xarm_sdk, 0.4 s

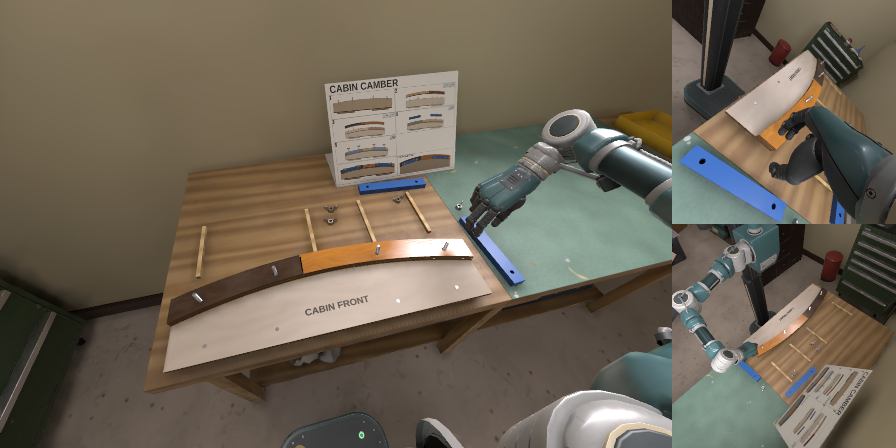R 418 -441 114, -1 2 -100, -17 99 2, 45, tips 15 17 124, 24 77 125, 6 77 125, -10 40 66, -21 39 59. Base. Head -13 50. Camera 127 -24 569, 63 -14 -76, -23 -97 0
arm.set_servo_cartesian([417.6, -440.6, 114.3, 178.7, -0.4, -170.4])
arm.set_gripper_position(402)
arm.move_thumb(15.0, 16.8, 124.5)
arm.move_index(23.6, 77.0, 125.3)
arm.move_middle(6.5, 77.4, 125.2)
arm.move_ring(-10.0, 40.1, 66.1)
arm.move_little(-20.9, 39.1, 59.4)
base.move(0.0, 0.0, 0.0)
head.move(-13.0, 49.7)

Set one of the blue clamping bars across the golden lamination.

arm.set_servo_cartesian([416.8, -498.6, 63.3, 179.3, 0.0, -176.2])
arm.set_gripper_position(400)
arm.move_thumb(15.1, 16.6, 124.5)
arm.move_index(23.8, 76.6, 125.5)
arm.move_middle(6.5, 77.6, 125.3)
arm.move_ring(-10.0, 40.2, 65.5)
arm.move_little(-21.5, 38.5, 59.5)
base.move(0.1, 0.1, 0.0)
